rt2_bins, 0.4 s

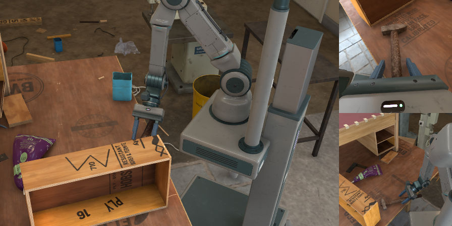R 299 258 28, -17 69 -71, 97 22 -1, 59. Camera -343 1425 1137, 34 -73 -59, -89 -46 6

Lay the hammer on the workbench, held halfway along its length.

0 128 128 121 128 128 128 117
